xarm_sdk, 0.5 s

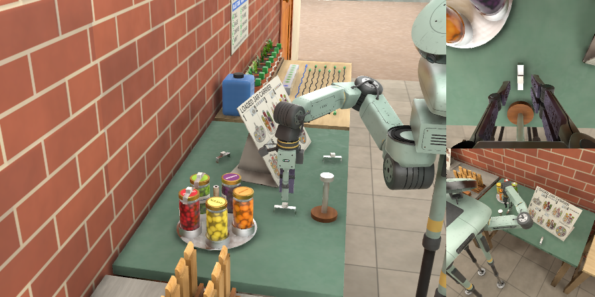R 562 -32 76, 0 0 -100, 2 -100 0, 39. Base. Camera 423 1407 848, 21 -89 -40, -98 -22 -1
arm.set_servo_cartesian([562.4, -31.7, 75.6, -180.0, -0.1, 1.2])
arm.set_gripper_position(278)
base.move(0.0, 0.0, 0.0)

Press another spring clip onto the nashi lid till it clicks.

arm.set_servo_cartesian([562.9, -31.2, 37.8, -180.0, -0.1, 1.3])
arm.set_gripper_position(186)
base.move(0.0, -0.1, 0.0)
